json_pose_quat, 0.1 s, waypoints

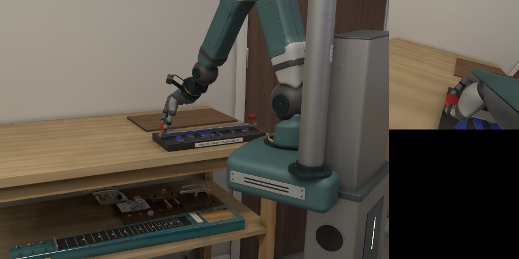R 523 -62 70, 30 33 -90, 74 -67 0, 14, tips 10 26 123, 16 65 125, 6 45 62. Base. Camera -416 1090 454, 56 -79 -26, -81 -58 1
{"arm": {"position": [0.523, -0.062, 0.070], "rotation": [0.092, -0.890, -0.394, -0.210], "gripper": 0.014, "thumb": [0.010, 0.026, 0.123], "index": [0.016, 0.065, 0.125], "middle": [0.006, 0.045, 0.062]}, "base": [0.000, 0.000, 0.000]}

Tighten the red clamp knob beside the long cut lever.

{"arm": {"position": [0.521, -0.064, 0.072], "rotation": [0.092, -0.891, -0.388, -0.215], "gripper": 0.001, "thumb": [0.013, 0.031, 0.122], "index": [0.016, 0.061, 0.124]}, "base": [0.000, 0.000, 0.001]}
